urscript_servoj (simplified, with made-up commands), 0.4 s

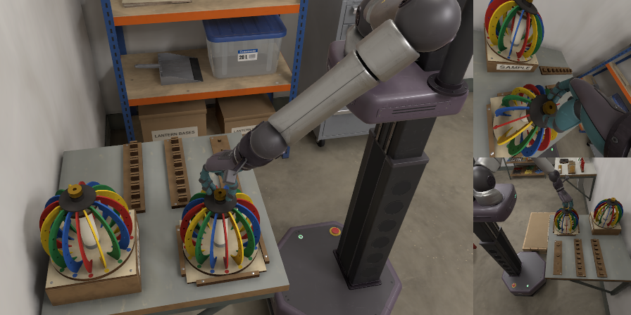R joints -73 66 -44 103 8 22 87, 482 196 209, 0 0 -100, 72 -70 0, 35, tips 15 22 124, 24 72 125, 6 72 125, -10 40 66, -21 39 59. Torso joints 915. Base. Camera 593 923 991, -15 -72 -67, -98 19 1
servoj([-1.2709, 1.1532, -0.7710, 1.7956, 0.1312, 0.3905, 1.5230])
rq_move(161)
set_thumb([0.015, 0.022, 0.124])
set_index([0.024, 0.072, 0.125])
set_middle([0.006, 0.072, 0.125])
set_ring([-0.010, 0.040, 0.066])
set_little([-0.021, 0.039, 0.059])
set_torso([0.915])
set_base([0.000, 0.000, 0.0000])

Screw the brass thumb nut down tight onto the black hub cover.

servoj([-1.0265, 1.0095, -0.6133, 2.0313, -0.3366, -0.3740, 1.0195])
set_little([-0.021, 0.039, 0.060])
set_base([0.000, 0.000, 0.0001])
